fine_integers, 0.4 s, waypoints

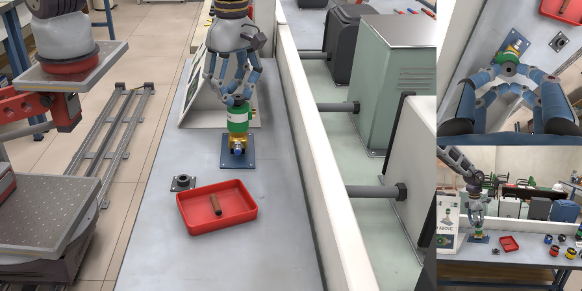R 794 -315 127, 1 0 -100, -74 -67 0, 22, tips 18 -19 147, 18 19 147, -18 7 142, -18 -7 142. Base. Camera 866 -1019 463, -12 83 -54, 99 13 -2
79364,-31537,12712,28725,-12690,99,2242,1840,-1948,14703,1842,1893,14662,-1842,714,14240,-1842,-697,14235,0,0,0

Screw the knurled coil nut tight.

80447,-30982,12700,22742,-21669,181,679,1847,-1157,14402,1842,878,14363,-1842,787,14222,-1842,-772,14217,4,-22,-8
